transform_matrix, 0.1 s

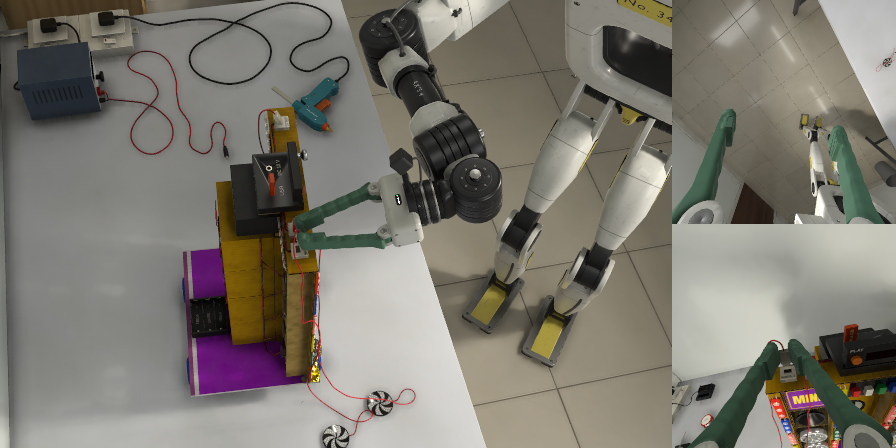R 822 -302 552, 64 -73 -25, -76 -65 -3, 12. L 567 477 713, 4 0 -100, 0 -100 0, 124. Camera 1373 30 1580, -48 -25 -84, -53 85 5
right matrix: 0.138 -0.755 0.641 0.822 -0.205 -0.655 -0.728 -0.302 0.969 -0.031 -0.245 0.552; gripper: 0.012
left matrix: 0.999 0.002 0.041 0.567 0.002 -1.000 -0.002 0.477 0.041 0.002 -0.999 0.713; gripper: 0.124

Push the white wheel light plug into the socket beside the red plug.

right matrix: 0.137 -0.755 0.641 0.822 -0.220 -0.654 -0.724 -0.301 0.966 -0.042 -0.255 0.554; gripper: 0.000
